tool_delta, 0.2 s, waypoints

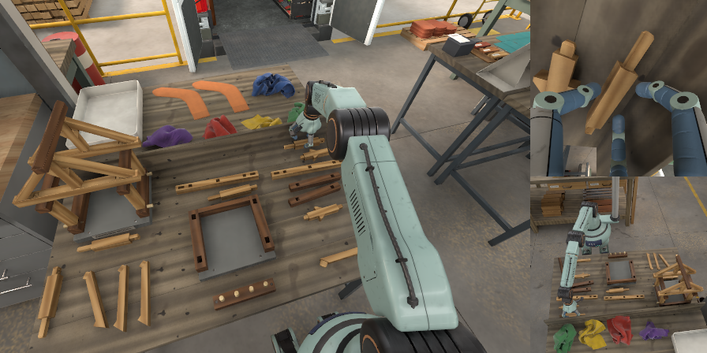R 159 706 734, -5 98 18, -24 -19 95, 50, tips 0 -33 147, 29 16 147, -29 16 147. Base. Head -17 53. Camera 1526, 0 80 61, 100 0 0

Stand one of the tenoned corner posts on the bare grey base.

R499500513500500500501i500500500m500500500
